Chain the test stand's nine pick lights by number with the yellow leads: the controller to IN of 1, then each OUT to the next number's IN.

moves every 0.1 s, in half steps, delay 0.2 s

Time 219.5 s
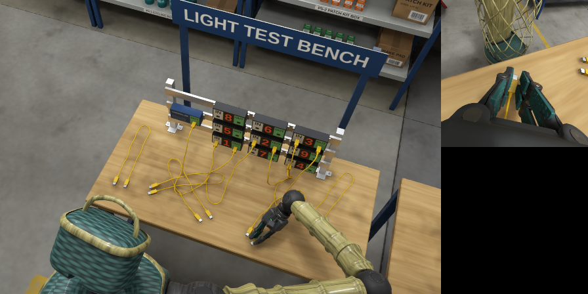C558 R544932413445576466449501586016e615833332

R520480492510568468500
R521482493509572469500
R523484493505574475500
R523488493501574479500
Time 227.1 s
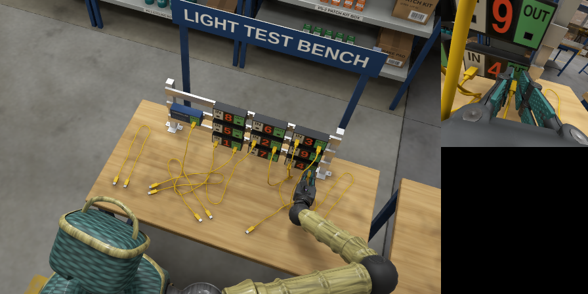C558 R601919476532528591594502467015e615821341

hold
hold
R498498501
hold
R500498504
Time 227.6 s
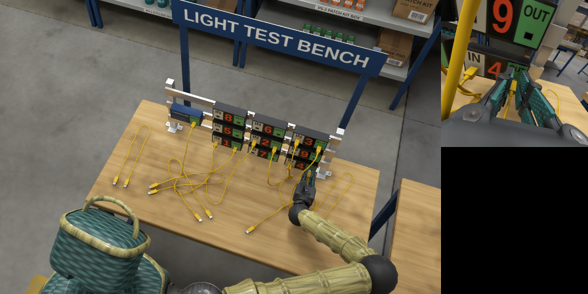C558 R601919476532528591594502466015e615821341

R499498507
hold
hold
R501500506
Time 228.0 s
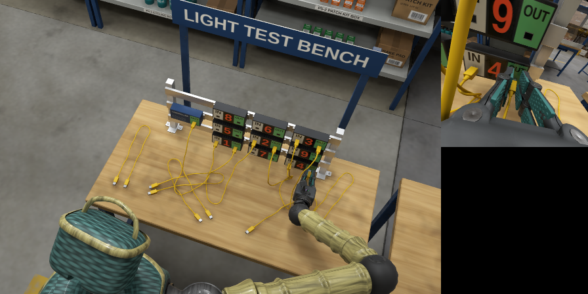C558 R601919476532529590594502466015e615821341

R499498507
hold
R501498506
hold
R499498507
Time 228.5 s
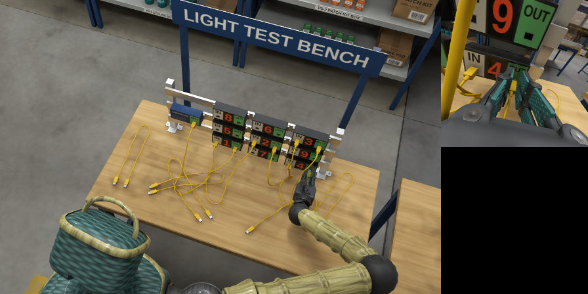C558 R601919476532529590594502466015e615821341

R499496507
hold
hold
R501498506
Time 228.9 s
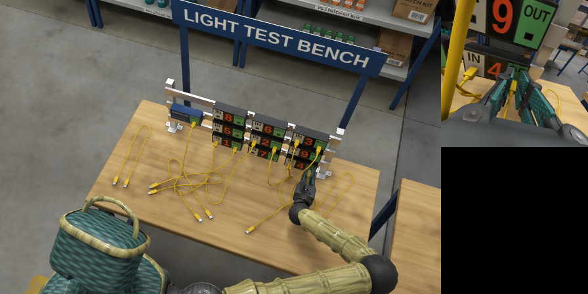C558 R601919476532529590594502466015e615821341

R502498508501500502500
R503498510
R501498511500500500500
R504498512500500500500
R505500513498500501500
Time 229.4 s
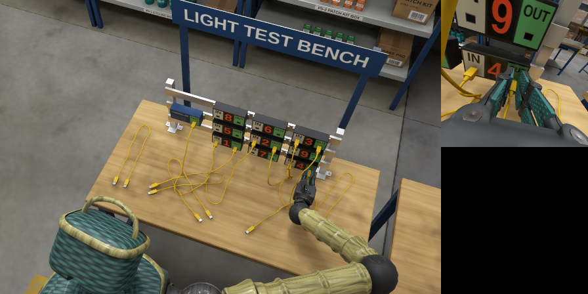C558 R601919476531530590594502466015e615820341

R506500515498500501500
R506500515498500501500
R506502515498498501500
R506502517498498501500
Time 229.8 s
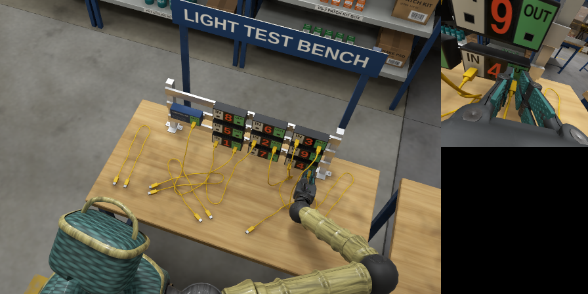C558 R601919477531533589594502466015e615819341

R506500520498500501500
R507500521498500501500
R507502521
R506502517498500501500
